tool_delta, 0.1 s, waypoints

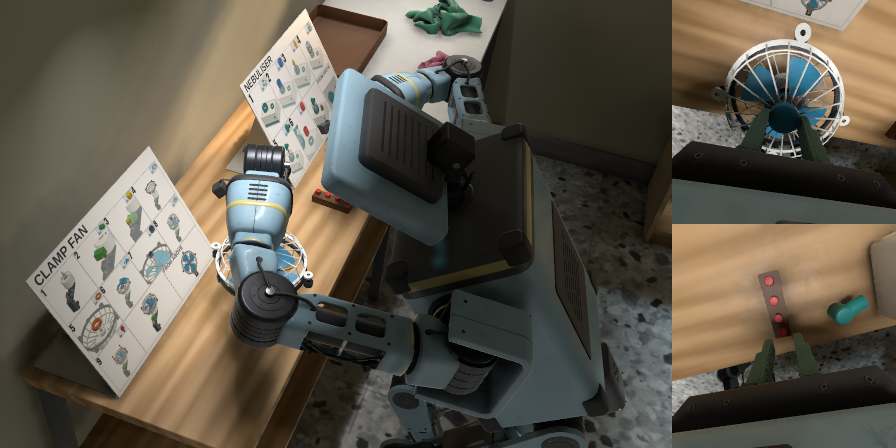R 129 1228 1453, 0 100 1, 39 -1 92, 27. L -59 1117 1124, 0 100 0, 34 0 94, 39. Base. Camera 1303, 5 68 73, 100 -8 0

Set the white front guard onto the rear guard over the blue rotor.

R500499499500500500500 L499501507500500501461 B500501500
